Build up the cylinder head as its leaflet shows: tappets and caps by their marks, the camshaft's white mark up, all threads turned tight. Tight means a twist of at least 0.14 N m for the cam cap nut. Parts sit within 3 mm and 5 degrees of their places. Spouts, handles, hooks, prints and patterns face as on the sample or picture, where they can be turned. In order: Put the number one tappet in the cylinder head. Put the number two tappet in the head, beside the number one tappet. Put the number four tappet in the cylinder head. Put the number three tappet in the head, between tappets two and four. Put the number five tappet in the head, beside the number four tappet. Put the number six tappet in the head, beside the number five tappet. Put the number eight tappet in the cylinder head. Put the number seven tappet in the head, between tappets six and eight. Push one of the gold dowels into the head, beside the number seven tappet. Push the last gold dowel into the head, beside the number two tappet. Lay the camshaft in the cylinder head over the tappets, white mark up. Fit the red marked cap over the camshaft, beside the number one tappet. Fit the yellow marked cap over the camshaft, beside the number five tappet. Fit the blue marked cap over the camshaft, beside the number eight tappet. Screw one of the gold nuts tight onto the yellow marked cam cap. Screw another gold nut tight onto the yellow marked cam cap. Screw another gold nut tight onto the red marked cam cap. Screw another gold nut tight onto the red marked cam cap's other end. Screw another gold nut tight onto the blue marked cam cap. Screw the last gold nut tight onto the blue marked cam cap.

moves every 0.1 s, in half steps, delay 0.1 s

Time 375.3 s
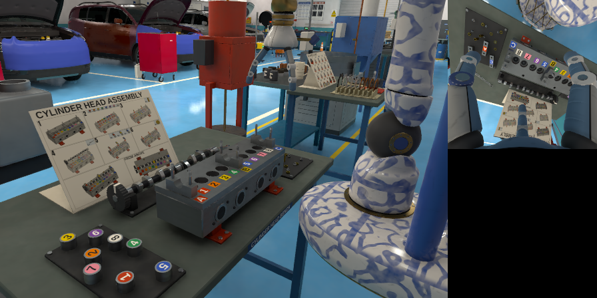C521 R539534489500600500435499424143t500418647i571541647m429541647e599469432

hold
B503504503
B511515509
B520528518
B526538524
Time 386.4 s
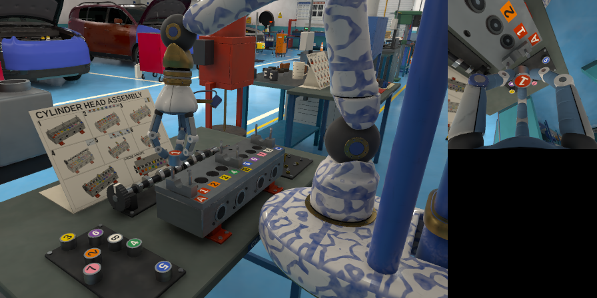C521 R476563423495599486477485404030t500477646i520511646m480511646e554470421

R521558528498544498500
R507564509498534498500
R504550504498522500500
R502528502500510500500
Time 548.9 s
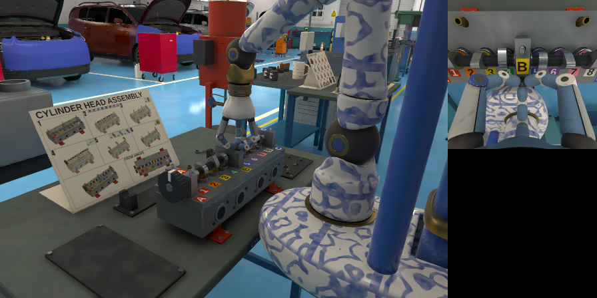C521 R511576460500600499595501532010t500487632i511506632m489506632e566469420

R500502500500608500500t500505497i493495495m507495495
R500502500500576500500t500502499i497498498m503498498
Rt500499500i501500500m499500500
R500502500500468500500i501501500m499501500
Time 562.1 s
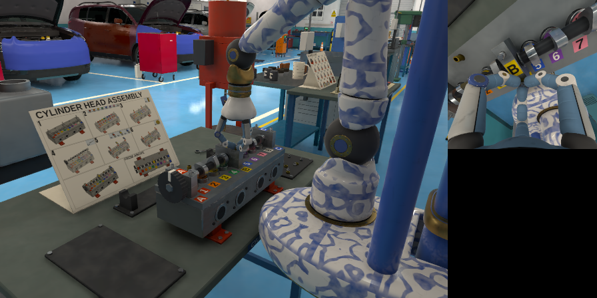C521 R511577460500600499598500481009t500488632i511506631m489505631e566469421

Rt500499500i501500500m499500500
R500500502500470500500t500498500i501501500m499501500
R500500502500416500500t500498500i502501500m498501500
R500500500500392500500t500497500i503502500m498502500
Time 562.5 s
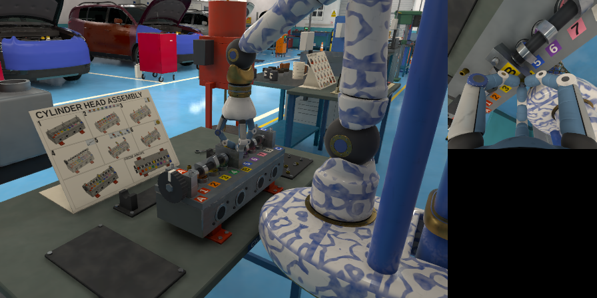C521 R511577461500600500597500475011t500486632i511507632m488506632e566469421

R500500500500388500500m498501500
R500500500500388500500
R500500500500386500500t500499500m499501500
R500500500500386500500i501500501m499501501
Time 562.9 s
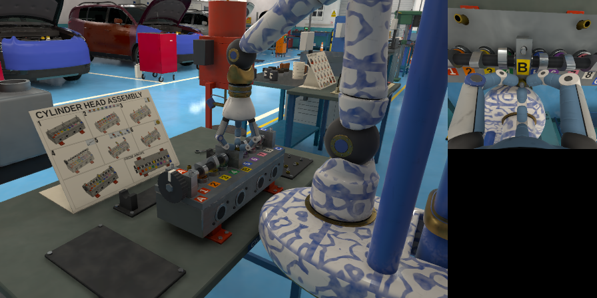C521 R511577460499600500584500554017t500484632i514508632m486507632e567469420

R500500500500388498500
R500500500500388498500t500499501
R500498500500388500500
R500498500498388500500
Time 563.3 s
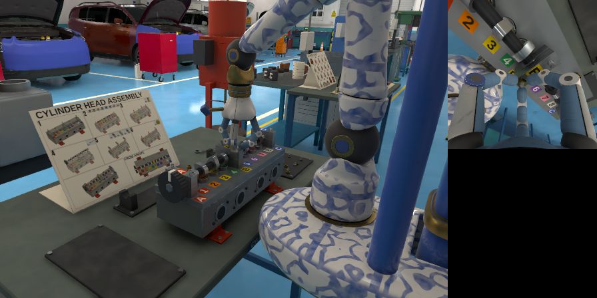C521 R511577460500600500517500599018t500483632i515508633m485508633e567469421

R500500500500386500500i500501500m500501500
R500500500500386500500
R502500500500386500500
R500500500500388498500
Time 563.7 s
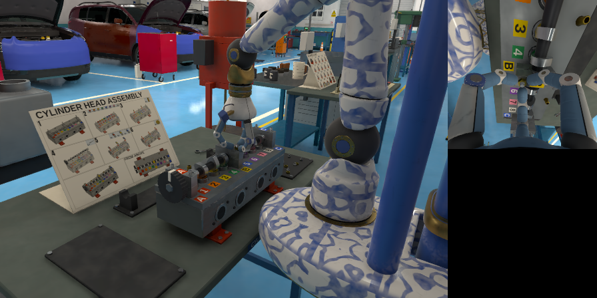C521 R511577460499600499439500579019t500483633i515509633m485509633e567469421

R500500500500388498500
R500500500500386500500
R500500500500386500500
R500500500500388500500
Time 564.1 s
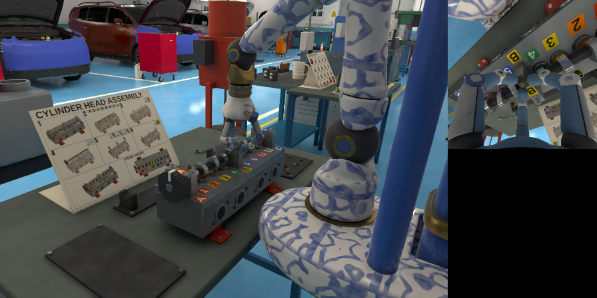C521 R511577460499600499400499508019t500483633i515509633m485509633e567469421

R500500500500388500500
R500498500500388500500
R500498500500394500500t500503500i498498500m502498500
R500500500500426500500t500505500i496497500m504497500
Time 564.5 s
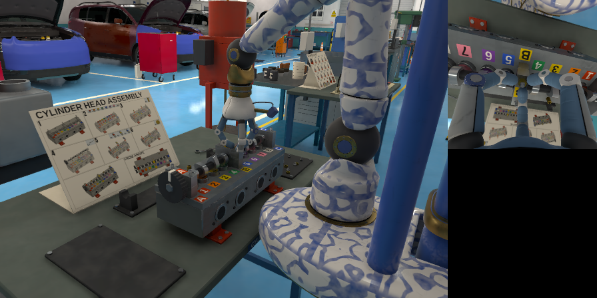C521 R511576460500600499426499432019t500483633i515509633m485509633e567469421

R500500500500460500500t500505500i496497500
Rt500505500i496497500m504498500
Rt500500499i499500499m501500499
R500500500502500500500t500503497i495497496m505497496
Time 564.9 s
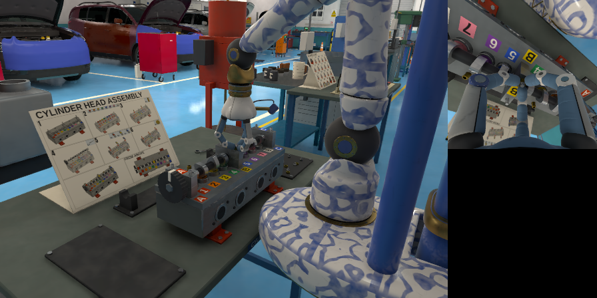C521 R511576460500600499447499415011t500487634i511506633m488507633e567469421

Rt500506495i491495493m509495493
R500500500500500500500t500508495i490494492m511494492
hold
R500500500500502500500t500509494i487494490m512492490
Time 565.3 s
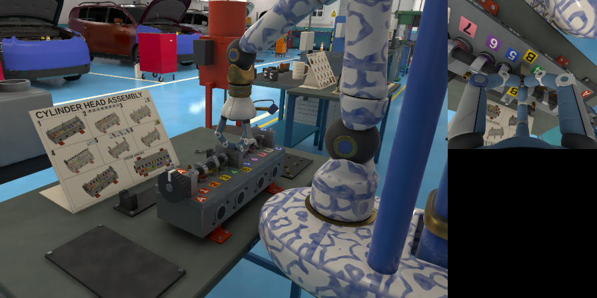C521 R511577460500600499447499415009t500488632i511505632m490507632e567469421

R500500500500516500500t500516488i478489481m520487481
R500500500500532500500t500521482i473486471m525484471
R500500500500556500500i472486470m525483471
R500500500500576500500m525483470
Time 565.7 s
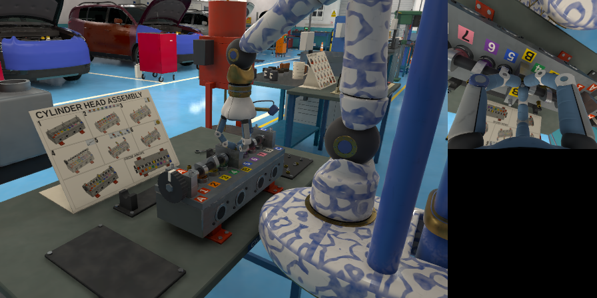C521 R511577460500600499434499425008t500489632i511505632m491507632e567469421

R500500500500588500500
R500500500500590500500
R500500500500586500500
R500500500500578500500
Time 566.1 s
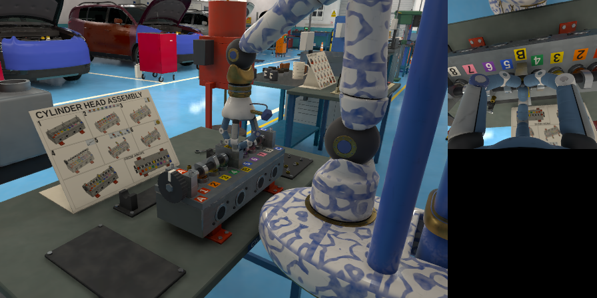C521 R511577460500600500402500479008t500489632i511505632m490507632e567469421

R500500500500570502500
R500500500500562502500
R500500500500556500500
R500500500500556500500
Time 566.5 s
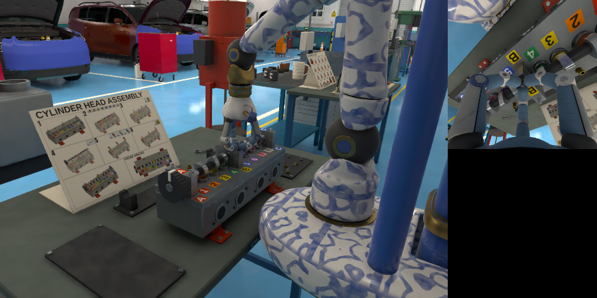C521 R511577460500600500404500529008t500489632i511505632m490507632e567469421

R500500500500556500500
R500500500500558500500
R500500500500556500500i471487469m525482470
R500500500500556502500
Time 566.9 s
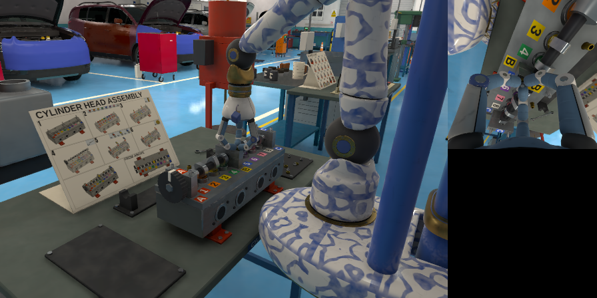C521 R511577460500600499424500565008t500489632i511505632m490507632e567469421

R500500500500556502500
R500500500500556500500
R500500500500558500500
R500500500500486500500
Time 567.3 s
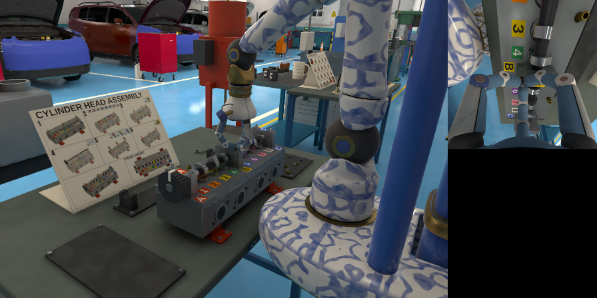C521 R511577460500600499456500590008t500489632i511505632m491507632e567469421

hold
hold
hold
hold
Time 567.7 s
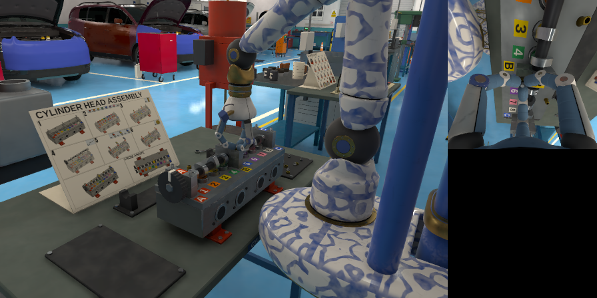C521 R511577460500600499447500585008t500489632i511505632m490507632e567469421

R500500500500510500500
R500500500500520500500
R500500500500524500500
R500500500500524500500i471488469m524481470
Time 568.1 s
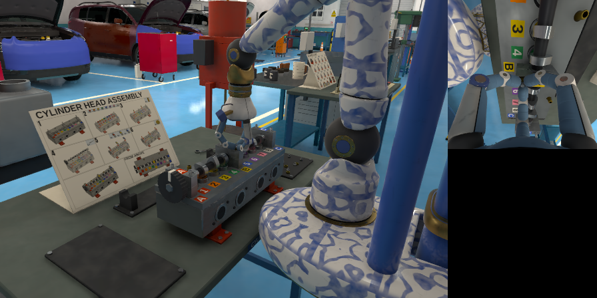C521 R511577460500600499455500589008t500489632i511505632m490507632e567469421

R500500500500516500500
hold
hold
R500500500500512500500
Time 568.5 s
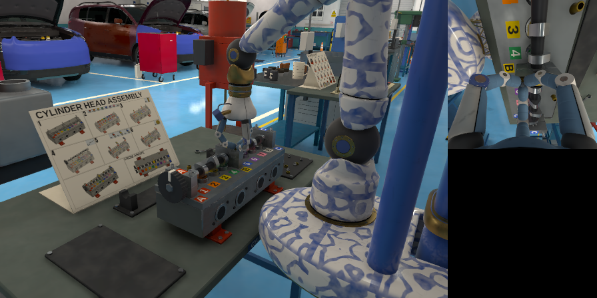C521 R511577460500600499463500593008t500489632i511505632m490507632e567469421

R500500500500522500500
R500500500500524500500
R500500500500524500500
hold
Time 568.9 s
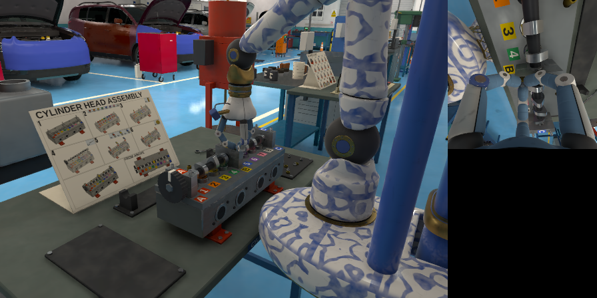C521 R511577460500600499476501597008t500489632i511505632m490507632e567469421

R500500500500506500500
hold
hold
R500500500500510500500
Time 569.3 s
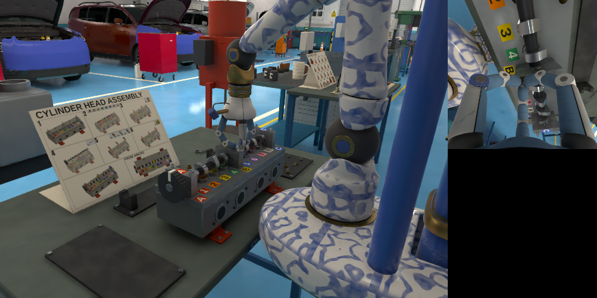C521 R511577460500600499480501598008t500489632i511505632m490507632e567469421

R500500500500520500500i470489469m524480470
R500500500500524500500
R500500500502522500500
R500500500502514500500
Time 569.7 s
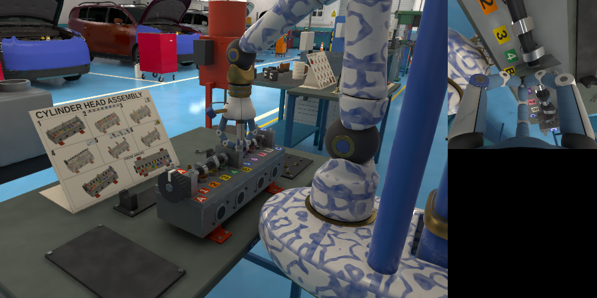C521 R511577460500600499493501600008t500489632i511505632m490507632e567469421

hold
hold
R500500500500510500500
R500500500500520500500
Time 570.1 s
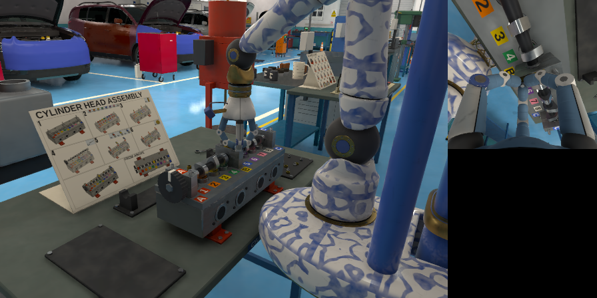C521 R511577460500600500498500600008t500489632i511505632m490507632e567469421

R500500500500524500500
R500500500500522500500
R500500500500514500500
hold
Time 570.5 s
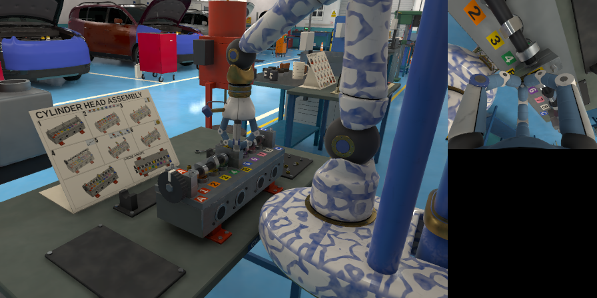C521 R511577460500600500513500599008t500489632i511505632m490507632e567469421

hold
R500500500500512500500i470490468m523479470
R500500500500522500500
R500500500500524500500
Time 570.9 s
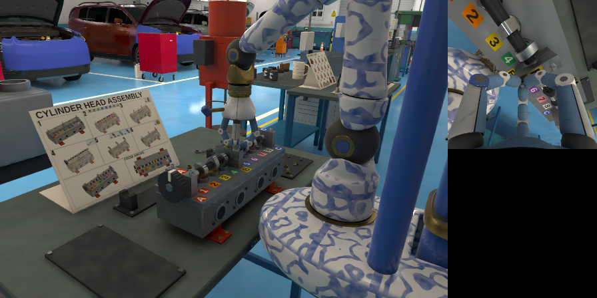C521 R511577460500600500519500598008t500489632i511505632m490507632e567469421

R500500500500522500500
R500500500500516500500
hold
hold
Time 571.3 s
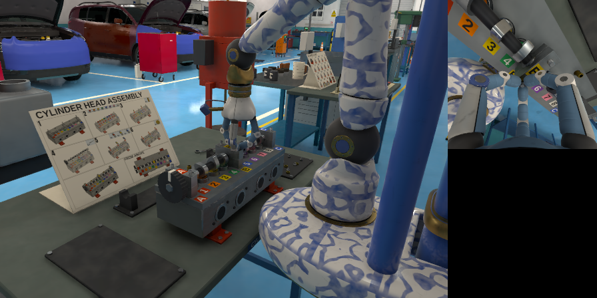C521 R511577460500600499531501595008t500489632i511505632m490507632e566469421

R500498500t500516487i475489476m521484477
R500496500t500506496i490497494m507493494
R500494500t500499500i500500501m500500501
R500490500i500501500m499500500
R500486500t500499500i501501500m499501500
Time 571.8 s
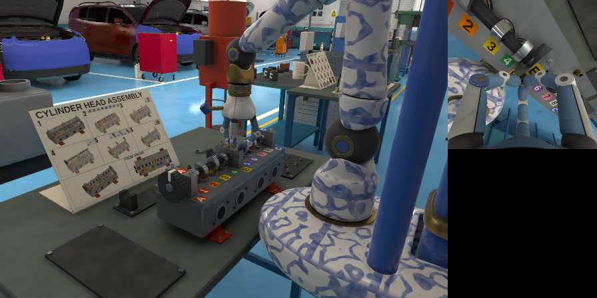C521 R511576460500600499532500595008t500488632i511505633m490507633e567469421

R500486500t500498500i502501499m498501499
R500490500t500494500i505503500m495503500
Rt500493500i506504500m494503500
hold
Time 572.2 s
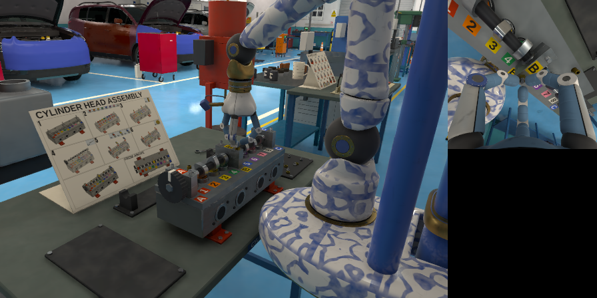C521 R511574460500600500532500595016t500484632i514507632m487509632e568468420

hold
R512484517m498500500
R524470538
R539472560
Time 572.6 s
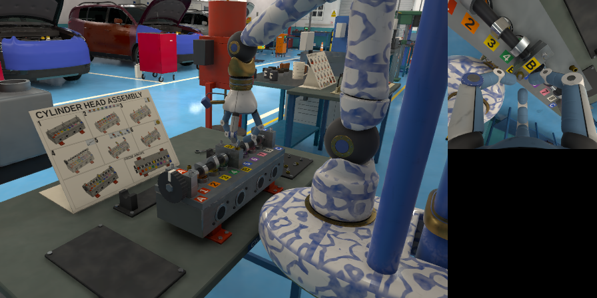C521 R512571463500600500532500595024t500480632i517510632m483510632e569468419

R547482575500496500500
R544488572500482500500
R539492562502468500500
R541494566502456500500
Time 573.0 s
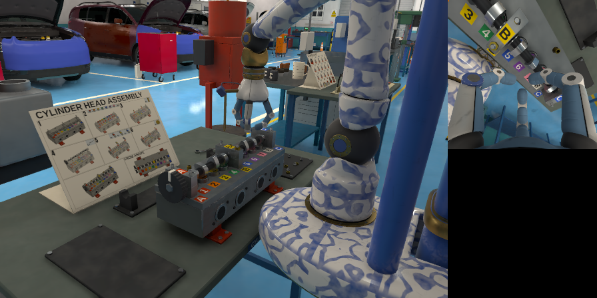C521 R521568477499600499524501597024t500480632i517510632m483510632e569468421

R547494577500446498500
R554494589500440498500
R557496592502436500500
R558506592502434500500
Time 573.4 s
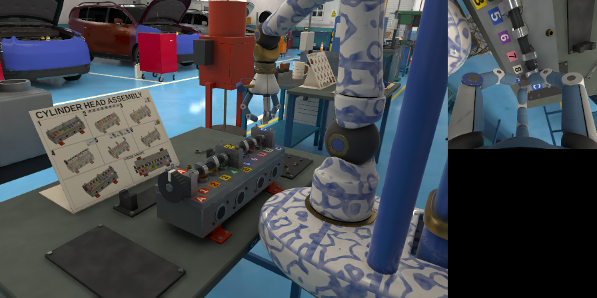C521 R532566494499600499484501599024t500480632i517510632m483510632e566469427

R556516590502434500500
R552534587500436500500
R549552581502434498500
R540572568502434498500
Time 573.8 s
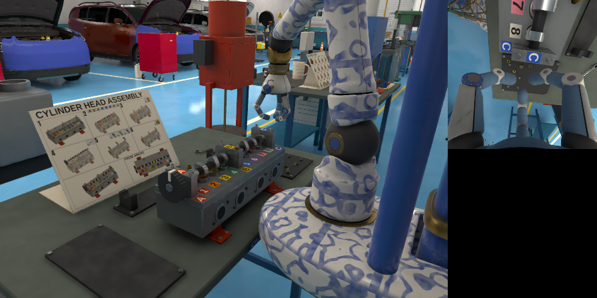C521 R544572513499600498440501580024t500480632i518510632m483510632e560472440

R532586551502434500500
R520600532502434500500
R510604517502436500500
R501598508502442500500
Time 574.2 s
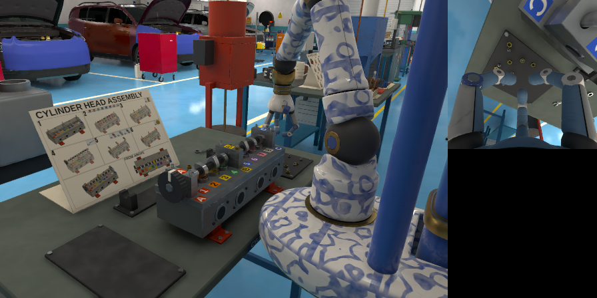C521 R550591523500600499410500543024t500480632i517510632m483510632e557479456

R498588502502448502500
R498570498500460502500
R498550498500474500500
R498526498502486500500
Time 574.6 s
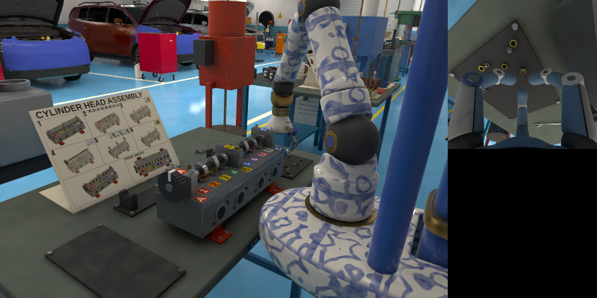C521 R550608524500600498401500511024t500480632i518510632m483510632e557485467

hold
R500500500
R500500500
R500502500t500502500i498499500m502499500
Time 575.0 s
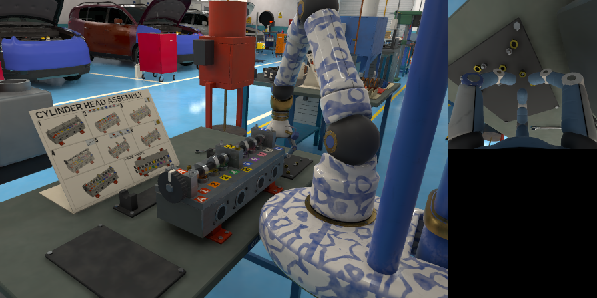C521 R550610524500600500400500507024t500480632i518510632m483510632e557487469

R500516500500496500500i497499499m503499499
R500532500500494500500i498499500m501499500
R500536500t500501499i498499499m502499499
R500530500500498500500t500501501i499499501m501499501
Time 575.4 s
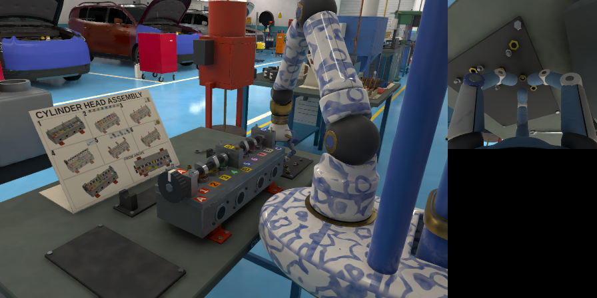C521 R550615524500600499400500504020t500482632i515509632m485509632e557488471

R500518500t500504501i496498501m504498501
R500508500
Rt500505500i495498500m504498500
Rt500505500i495497500m505497500
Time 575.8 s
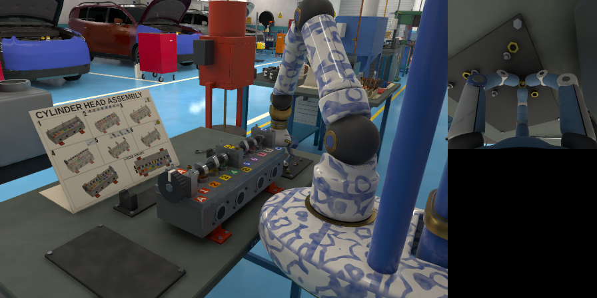C521 R550618523500600499400500504013t500486633i512507633m488507633e557491474

Rt500500499i499499499m501499499
Rt500501498i497498497m504498497
Rt500504496i494496494m506496494
Rt500505496i492496494m507496494
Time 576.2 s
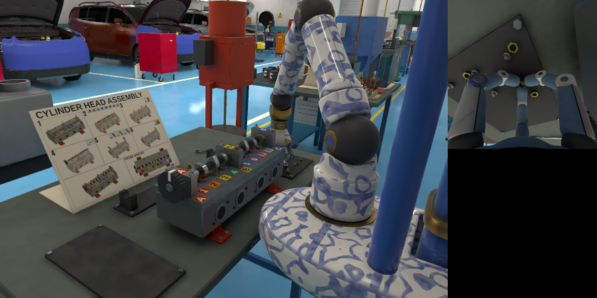C521 R550618523500600499400500504010t500487632i511506633m489506633e557490474

R500498500t500505497i493496495m507496495
R500484500m506497496
R500466500500496500500
R500450500500482500500
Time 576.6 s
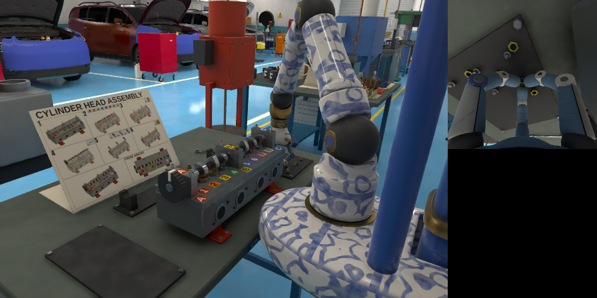C521 R550616523500600499400500503009t500487632i510506632m490506631e557490473

R500438500500468500500
R500424500500456500500
R500410500500446500500
R500402498500440498500
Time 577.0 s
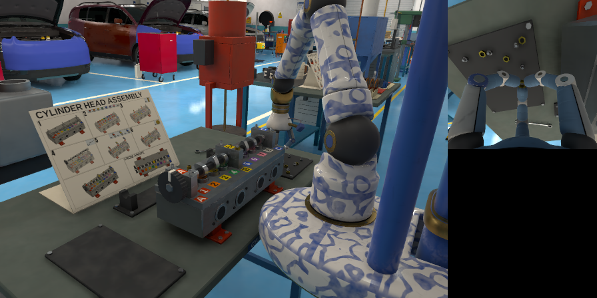C521 R550601523500600500403500478009t500487632i510506632m490506631e560484466

R493398493500436498500
R479402478498434500500
R466412462498436500500
R452428447498436500500
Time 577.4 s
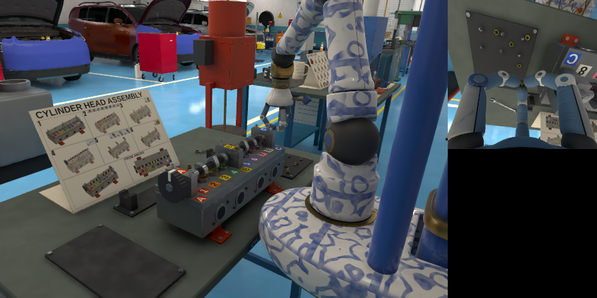C521 R547580520500600500424500435009t500487632i510506632m490506631e564476454

R438444434498434500500
R434462427498434500500
R431474423498436500500
R429482421498436500500
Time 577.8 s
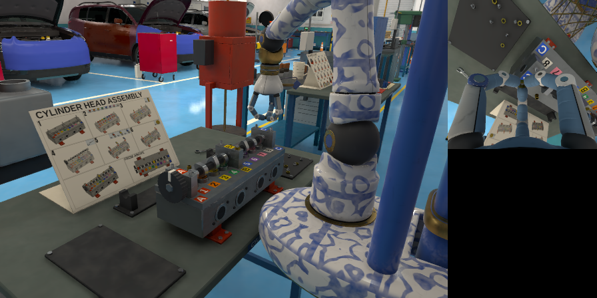C521 R534569506500600500463500407009t500487632i510506632m490506631e565471440

R429490421498436500500
R429494421498436500500
R427496422500436500500
R427498420500436500500
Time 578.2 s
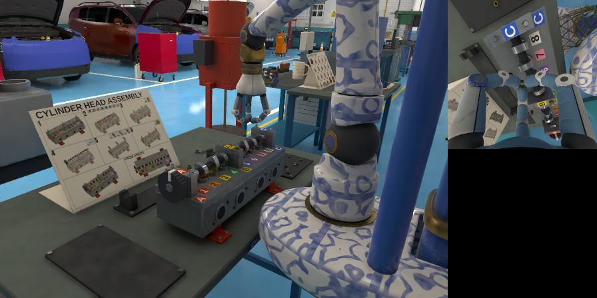C521 R519567489500600500509500400009t500487632i510506632m490506631e564470431

R429500421498436500500
R436502431498442500500
R443506440498450500500
R459516456498462502500
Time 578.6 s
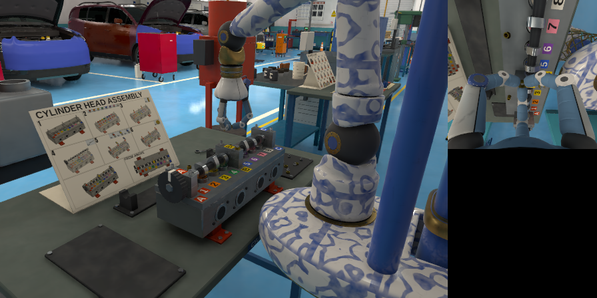C521 R505567473501600500552500414009t500487632i510506632m490506631e562469427

R475522475498474502500
R491516489498486500500
hold
R500500500
